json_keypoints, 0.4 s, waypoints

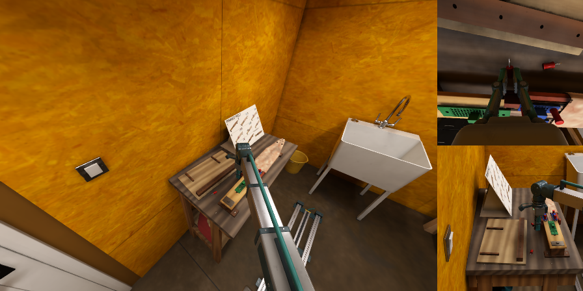R 587 538 39, 0 1 -100, 99 14 0, 11. Base. Camera 20 226 788, 60 51 -62, 65 -76 0
{"arm": {"points": [586.9, 536.9, 159.4, 571.5, 535.8, 39.4, 602.1, 540.0, 39.4]}, "base": [0.0, 0.0, 0.000]}

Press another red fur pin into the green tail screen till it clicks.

{"arm": {"points": [595.6, 520.2, 202.7, 581.1, 547.6, 86.3, 600.5, 542.7, 84.5]}}
